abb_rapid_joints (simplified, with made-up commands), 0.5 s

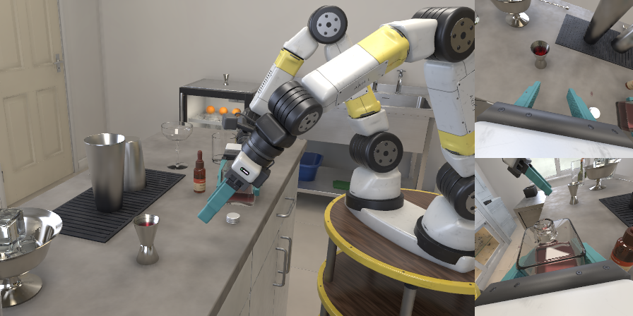R joints 16 17 -18 131 79 63 31, 535 -175 39, 54 71 -44, 80 -60 0, 88. L joints -28 24 -25 97 35 37 122, 703 21 103, 45 -36 -82, -63 -78 0, 62. Camera 1027 724 476, -45 -83 -33, -88 46 4
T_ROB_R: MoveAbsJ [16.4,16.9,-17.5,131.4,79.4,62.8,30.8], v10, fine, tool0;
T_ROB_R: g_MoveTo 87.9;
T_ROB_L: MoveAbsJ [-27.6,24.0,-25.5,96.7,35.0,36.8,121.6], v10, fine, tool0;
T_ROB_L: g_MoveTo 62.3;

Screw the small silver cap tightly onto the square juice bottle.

T_ROB_R: MoveAbsJ [16.4,17.0,-17.5,131.4,79.4,62.7,30.8], v10, fine, tool0;
T_ROB_R: g_MoveTo 77.7;
T_ROB_L: MoveAbsJ [-45.6,29.0,-35.2,89.5,14.8,57.2,147.6], v200, fine, tool0;
